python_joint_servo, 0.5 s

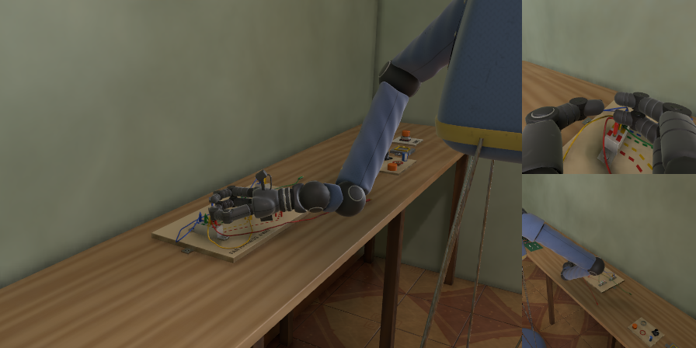R joints 52 32 -119 100 61 -28 137, 738 24 101, 86 49 -14, 49 -87 3, 14, tips 0 -19 158, 15 17 160, -15 18 160. Torso joints 899. Base. Camera -66 1033 604, 52 -80 -31, -84 -54 0
arm.servo_j([0.909, 0.564, -2.084, 1.753, 1.067, -0.491, 2.397])
arm.gripper.move(0.014)
arm.move_thumb(0.000, -0.019, 0.158)
arm.move_index(0.015, 0.017, 0.160)
arm.move_middle(-0.015, 0.018, 0.160)
torso.move(0.899)
base.move(0.000, 0.000, 0.000)

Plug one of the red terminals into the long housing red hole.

arm.servo_j([0.902, 0.545, -2.080, 1.750, 1.074, -0.502, 2.382])
arm.gripper.move(0.013)
arm.move_middle(-0.015, 0.017, 0.160)
